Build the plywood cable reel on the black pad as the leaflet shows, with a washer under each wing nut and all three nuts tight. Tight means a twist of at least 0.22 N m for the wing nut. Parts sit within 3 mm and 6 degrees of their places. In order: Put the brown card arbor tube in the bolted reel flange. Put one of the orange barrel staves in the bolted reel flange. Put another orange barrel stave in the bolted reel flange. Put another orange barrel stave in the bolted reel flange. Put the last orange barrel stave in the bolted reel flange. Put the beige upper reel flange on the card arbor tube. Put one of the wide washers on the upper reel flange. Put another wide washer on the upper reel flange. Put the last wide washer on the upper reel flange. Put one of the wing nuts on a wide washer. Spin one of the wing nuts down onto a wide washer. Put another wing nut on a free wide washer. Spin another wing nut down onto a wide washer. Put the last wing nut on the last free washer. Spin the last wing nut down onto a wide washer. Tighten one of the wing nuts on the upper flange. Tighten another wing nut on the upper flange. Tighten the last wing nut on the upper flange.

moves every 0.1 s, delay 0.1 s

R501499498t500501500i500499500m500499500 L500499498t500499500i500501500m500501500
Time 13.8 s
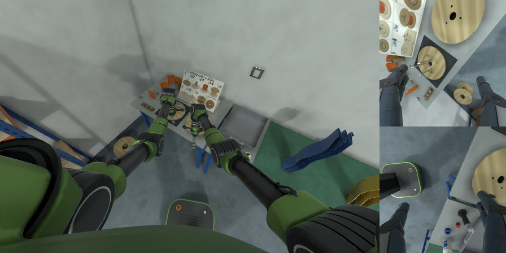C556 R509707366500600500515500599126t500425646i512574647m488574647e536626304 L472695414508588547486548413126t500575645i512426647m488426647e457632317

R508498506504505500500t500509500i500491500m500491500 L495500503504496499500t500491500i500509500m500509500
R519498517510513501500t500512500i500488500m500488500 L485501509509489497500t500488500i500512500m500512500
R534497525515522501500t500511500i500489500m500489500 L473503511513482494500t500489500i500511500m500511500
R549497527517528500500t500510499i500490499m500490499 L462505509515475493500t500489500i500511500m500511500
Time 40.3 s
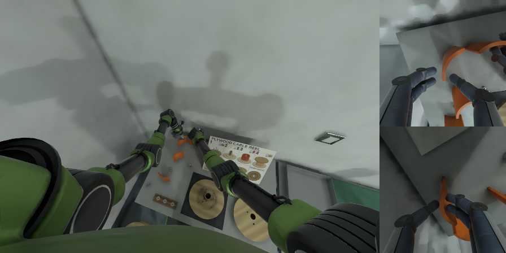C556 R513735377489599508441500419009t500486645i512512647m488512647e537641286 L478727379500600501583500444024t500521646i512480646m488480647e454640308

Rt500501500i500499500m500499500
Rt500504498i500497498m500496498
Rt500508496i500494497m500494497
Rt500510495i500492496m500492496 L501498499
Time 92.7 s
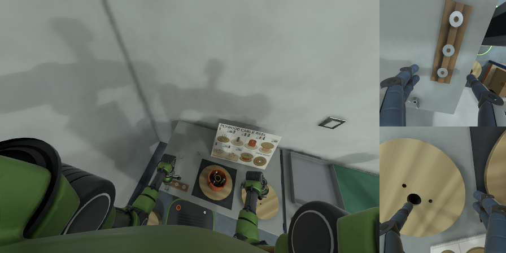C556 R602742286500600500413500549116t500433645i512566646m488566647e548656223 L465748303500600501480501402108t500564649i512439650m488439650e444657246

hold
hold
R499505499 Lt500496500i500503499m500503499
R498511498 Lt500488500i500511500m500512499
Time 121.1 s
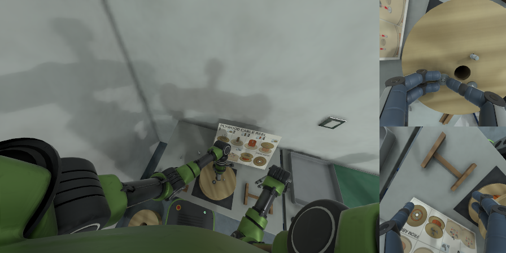C556 R616711297500600500409499458112t500435645i512564647m488564647e544655224 L545727313500600500499500400009t500514629i512488631m488489631e479648280

L498507499
L498506499
hold
Lt500496498i500503498
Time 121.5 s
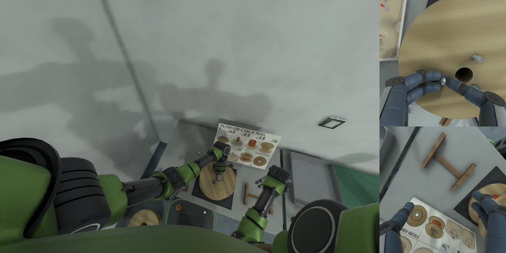C556 R616711297500600500409499458112t500435645i512564647m488564647e544655224 L545729313500600500499500400009t500514629i512488631m488489631e479648280

L499500499
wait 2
Lt500498499i500502499m500502499
Lt500501500i500501500m500501500
Lt500502500i500498500m500498500
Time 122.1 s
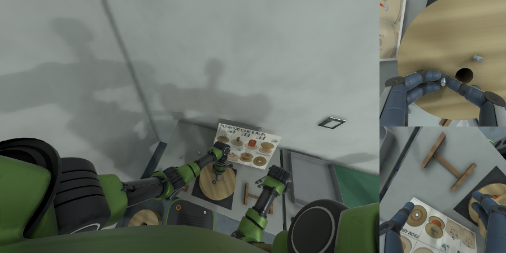C556 R616711297500600500409499458112t500435645i512564647m488564647e544655224 L545729313500600500499500400009t500514629i512488631m488489631e479647280

Lt500503500i500497500m500497500
Lt500504500i500495500m500495500
Lt500508500i500490500m500490500
Lt500506500
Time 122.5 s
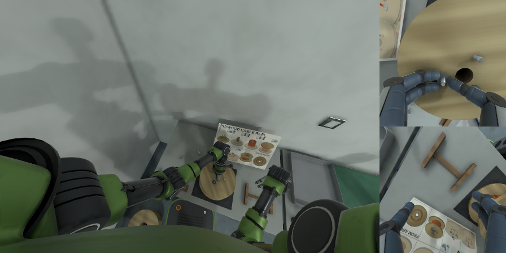C556 R616711297500600500409499458112t500435645i512564647m488564647e544655224 L545729313500600500499500400014t500517629i512486631m488486631e479647280

Li500494500
Lt500502500
hold
L499494499
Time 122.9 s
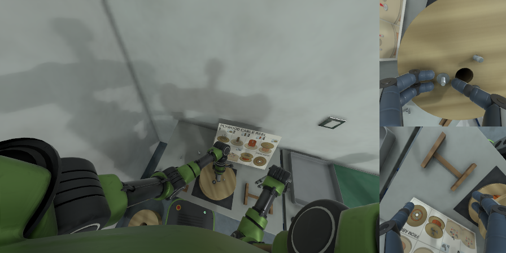C556 R616711297500600500409499458112t500435645i512564647m488564647e544655224 L545729313500600500499500400029t500524629i512478631m488478631e479647280

L498485499
L490478496501501500500
L476475492501503499500
L458481485503504498500
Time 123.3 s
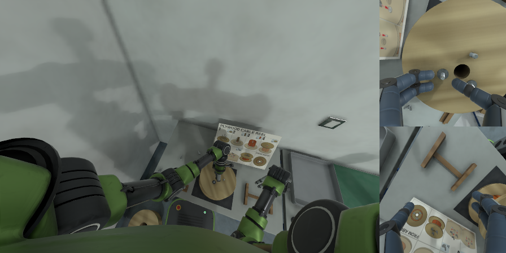C556 R616712297500600500409499458112t500435645i512564647m488564647e544655224 L543725313500600501498501400029t500524629i512478631m488478631e478648279

L441493479505505495500
L429504474507506494500
L422510472507508494500
L420513471507510496500
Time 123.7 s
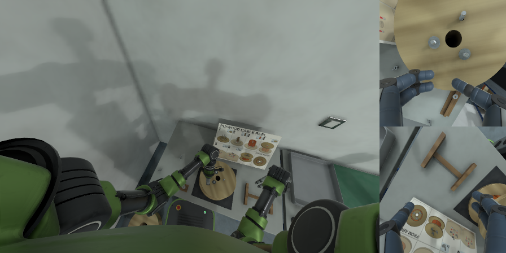C556 R616711297500600500409499458112t500435645i512564647m488564647e544655224 L525723307506600506493506400029t500524629i512478631m488478631e461655267

L421513471507511497500
L425519473504513500500
L432530475500514504500
L446541481495513508500
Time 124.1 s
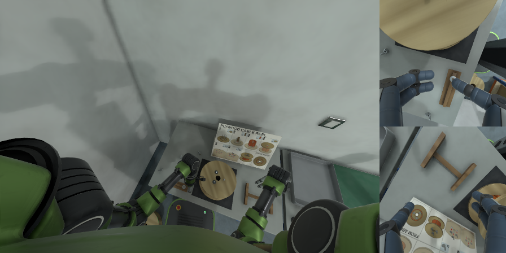C556 R616711298500600500409500458112t500435645i512564647m488564647e545655225 L499729298510599511478513403029t500524629i512478631m488478631e439656247

L465549487491511510500
L482547494491507509500
L493538498493504506500
L497526499
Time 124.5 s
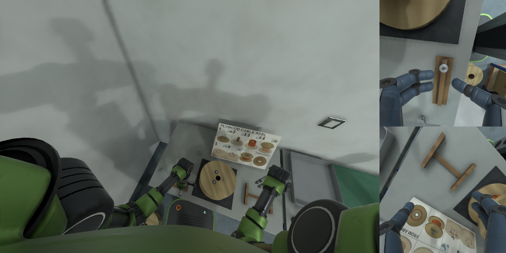C556 R616711297500600500409500458112t500435645i512564647m488564647e544655224 L489744295501600501468502405029t500524629i512478631m488478631e442657250

hold
hold
hold
hold
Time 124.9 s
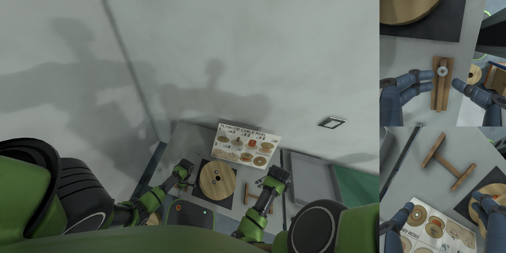C556 R616711297500600500409500458112t500435645i512564647m488564647e544655224 L489748295500600500468500405029t500524629i512478631m488478631e444657251

L500500499
hold
hold
hold
L500500499
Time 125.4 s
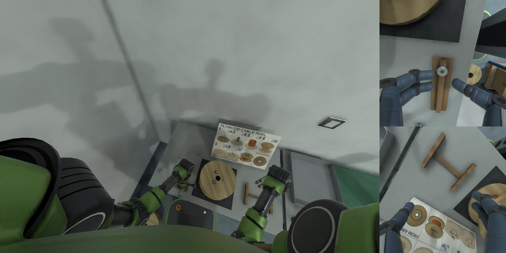C556 R616711297500600500409500458112t500435645i512564647m488564647e544655224 L489748295500600500468500405029t500524629i512478631m488478631e444657251

hold
L500500500
L500500500
hold
L500500499
hold
L500501499
L500505499
L500511499
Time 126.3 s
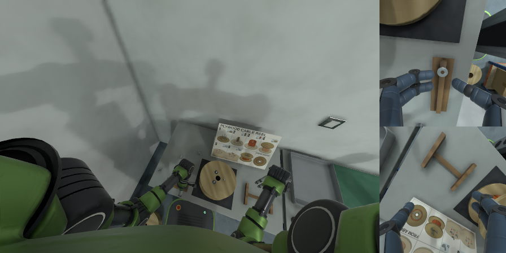C556 R616711297500600500409500458112t500435645i512564647m488564647e544655224 L489748295500600500468500405029t500524629i512478631m488478631e444657252

L499514499
L500515500
L500514500
L500513500
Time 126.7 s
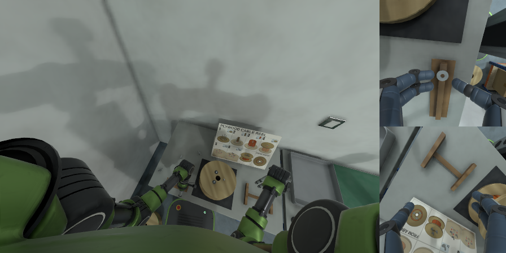C556 R616711297500600500409500458112t500435645i512564647m488564647e544655224 L490753295500600500468500405029t500524629i512478631m488478631e445657253

L499509499
hold
hold
hold
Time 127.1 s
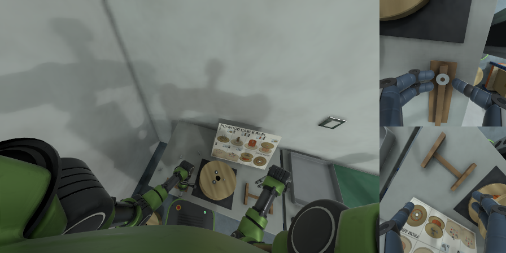C556 R616711297500600500409500458112t500435645i512564647m488564647e544655224 L489755295500600500468500405029t500524629i512478631m488478631e446657254

hold
Lt500495500i500505499m500506499
hold
Lt500495500i500505500
Lt500495500i500505500m500505500
Lt500495500i500505500m500505500
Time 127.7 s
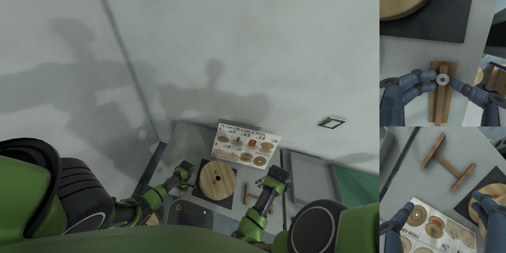C556 R616711297500600500409500458112t500435645i512564647m488564647e544655224 L489755295500600500468500405020t500519629i512482630m488483630e446657254

Lt500495500i500505500m500505500
Lt500495500i500505500m500505500
Lt500495500i500502500m500502500
Lt500499499i500501499m500501499
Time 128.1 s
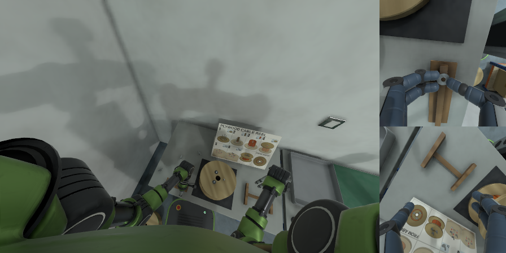C556 R616711297500600500409500458112t500435645i512564647m488564647e544655224 L489755295500600500468500405011t500514630i512486631m488487631e446657254

Lt500497497i500502498m500503498
L500496499i500503498
L499487499t500496498
L499473499501500499500
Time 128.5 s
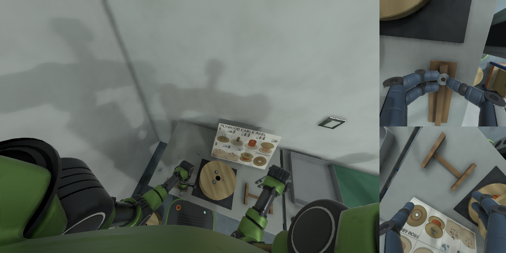C556 R616711297500600500409500458112t500435645i512564647m488564647e544655224 L489755295500600500468500405011t500514629i512486631m488487631e446657254

L499458499503499498500
L505447499505497496500
L515439499509494493500
L532443501508491492500
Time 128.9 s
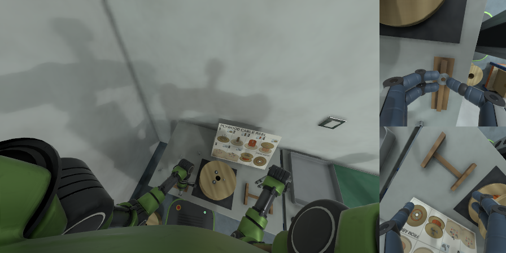C556 R616711297500600500409499458112t500435645i512564647m488564647e544655224 L490742295503600503469504405011t500514629i512486631m488487631e440656247

L551455504505489494500
L565469506500489497500
L575479508496490500500
L578485508493491503500
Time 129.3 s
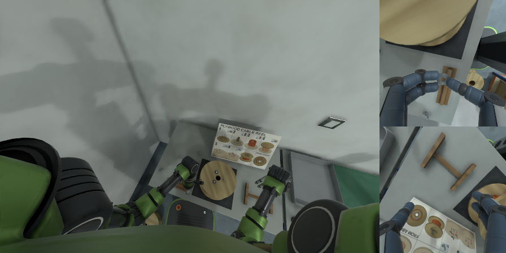C556 R616711298500600500409500458112t500435645i512564647m488564647e545655225 L504729296508599510480511403011t500514629i512486631m488487631e441657250

L580487508492493505500
L579487507493493506500
L578486506495493504500
L573488505497492503500
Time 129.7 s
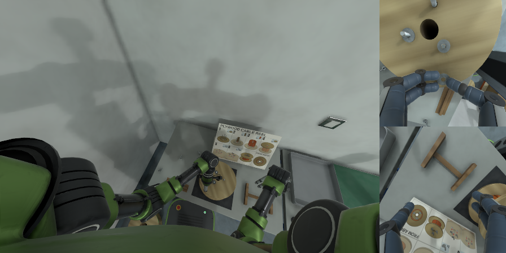C556 R616711297500600499409500458112t500435645i512564647m488564647e544655224 L528724299502600503488503401011t500514629i512486631m488487631e460656264

L565491505498492501500
L551496504499494500500
L535501503500495499500
L520504501
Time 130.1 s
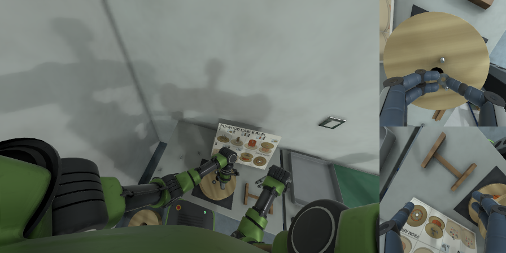C556 R616711297500600500409499458112t500435645i512564647m488564647e544655224 L550722301499600500496500400011t500514629i512486631m488487631e478649274

L509503500
hold
hold
hold
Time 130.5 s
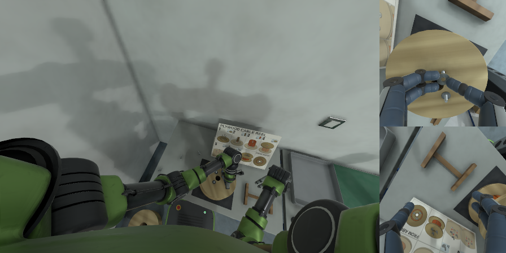C556 R616711297500600500409499458112t500435645i512564647m488564647e544655224 L555723301500600500499500400011t500514629i512486631m488487631e483647276

hold
L499502499
L499504500
L499505500
L498505500
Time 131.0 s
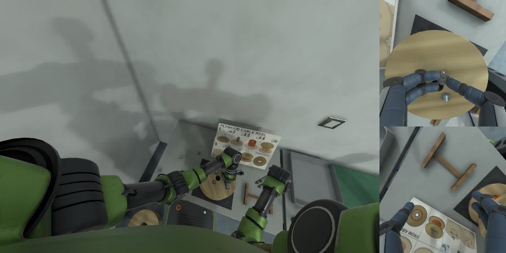C556 R616711297500600500409499458112t500435645i512564647m488564647e544655224 L556724301500600500499500400011t500514629i512486631m488487631e483647276

L498506499
L498506499
L499506499
L499506499
